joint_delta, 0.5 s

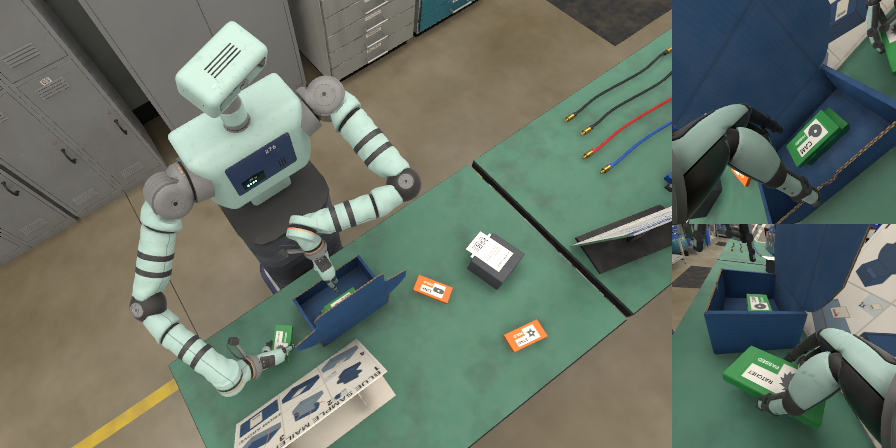R joints 26 50 -35 80 129 -81 -13, 397 -232 56, -46 34 -82, 60 80 0, 31, tips 13 10 105, 11 70 105, 6 38 53. L joints 70 24 -82 118 81 -125 148, 344 -14 142, -7 5 -100, -100 1 7, 54, tips 13 6 105, 13 -84 105, 5 -37 62. Torso joints 373. Base. Camera 757 -121 1320, -41 17 -90, 57 82 -11

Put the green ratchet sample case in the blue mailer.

R502498499500499501502485t501530493i505470493m500500500 L500500500500500500500499t500500500i500500500m500500500 B500500500
